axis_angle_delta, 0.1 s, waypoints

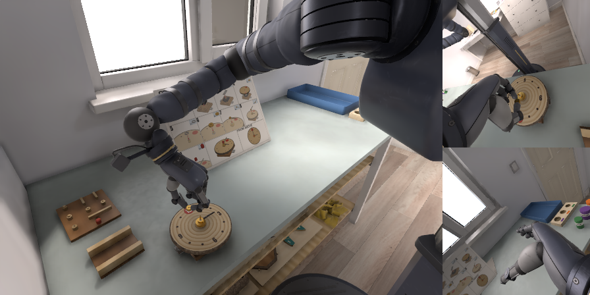R 435 -223 261, 36 88 -30, 92 -39 -3, 96, tips 15 -12 123, 21 106 124, 4 106 125, -13 107 122, -28 104 102. L 135 456 83, -1 0 -100, 46 89 0, 2, tips 17 -34 106, 19 -58 108, 6 -44 64, -10 -42 58, -22 -41 52. Base. Camera -274 444 497, 84 -13 -52, -15 -99 0

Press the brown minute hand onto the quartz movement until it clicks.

right position: -0.1 0.0 0.0
left position: -0.9 -2.5 -0.8; rotation: -0.02 0.02 1.00 12.7; gripper: 0.1; thumb: 0.1 -0.3 -0.2; index: 0.1 0.4 -0.2; middle: 0.0 0.0 0.0; ring: 0.0 0.2 0.1; little: 0.0 0.0 0.0
base: 0.0 0.0 0.0
